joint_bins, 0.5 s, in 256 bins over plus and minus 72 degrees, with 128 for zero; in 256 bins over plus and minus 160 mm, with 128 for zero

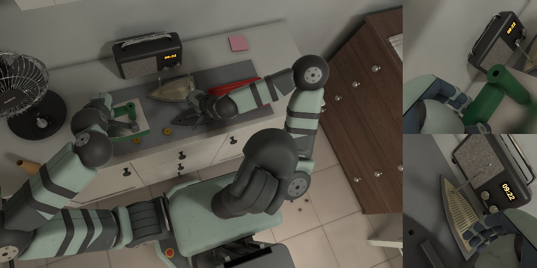R joints 133 20 64 132 60 14 5, 418 -50 102, 0 -1 -100, 97 26 0, 40, tips 12 13 104, 18 65 105, 3 66 105, -11 66 102. L joints 171 52 63 127 78 -27 -23, 375 219 304, 0 0 -100, -99 12 0, 18, tips 14 -25 104, 15 -56 105, 4 -54 105, -11 -52 102. Torso joints 631. Base. Camera 41 135 1016, 28 -18 -94, -30 -95 10

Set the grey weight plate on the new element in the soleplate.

126 128 126 129 126 132 126 124 128 129 128 128 127 128 128 127 128 128 127 128 128 128 128 128 128 128 128 8 128 128 128 128 128 128 128 128 128 128 128 128 128 128 128 128
